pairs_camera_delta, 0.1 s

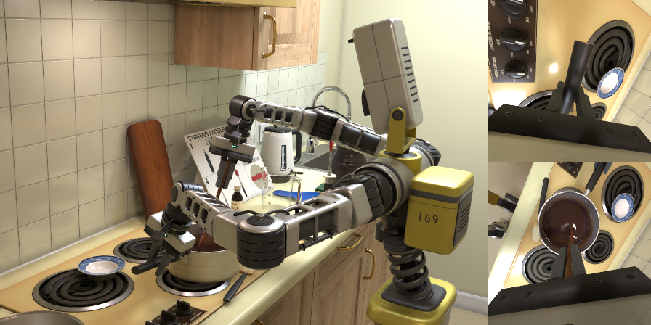R -58 56 1521, -27 96 10, -94 -24 -26, 9. L -209 244 1350, -40 82 41, -75 -55 36, 23. Base. Camera 673, 4 -97 -25

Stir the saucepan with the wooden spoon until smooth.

R: position x=+29 y=-2 z=+3 rotation rx=+0.8 ry=+0.8 rz=-3.2 grip=-9 | L: position x=+0 y=+0 z=+0 rotation rx=+0.1 ry=-0.3 rz=-0.1 grip=-6 | base forward=+0 left=+0 turn_left=+0.0
